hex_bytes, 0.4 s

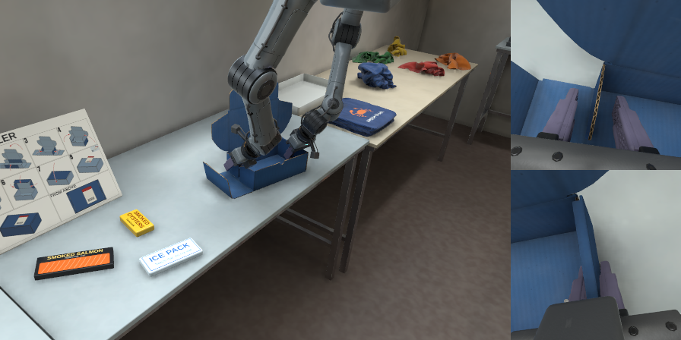R 174 789 1466, -32 86 40, 79 1 62, 13. L -38 768 1339, -42 73 53, 78 0 63, 45. Base. Camera 818, 3 51 86, 100 -5 0

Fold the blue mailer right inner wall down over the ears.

800800800800800800E667FE8017C67FC8307FF775800800800
